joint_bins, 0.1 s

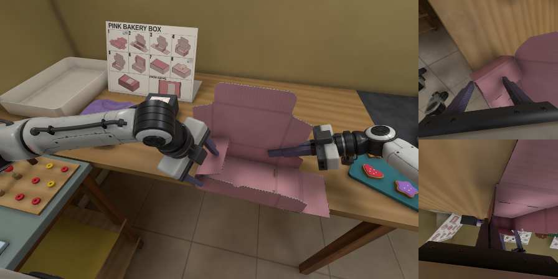R joints 59 33 -69 54 134 -67 87, 571 -80 913, 2 90 -43, -100 2 0, 3. L joints 64 44 -74 123 55 -78 146, 456 101 931, 37 -23 -90, 86 -28 43, 85. Torso joints 405. Base. Head 13 46. Camera 147 19 1375, 67 16 -72, 23 -97 0

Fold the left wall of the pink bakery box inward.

128 128 128 128 128 128 128 0 134 121 126 117 140 120 109 156 128 128 128 128 128 128
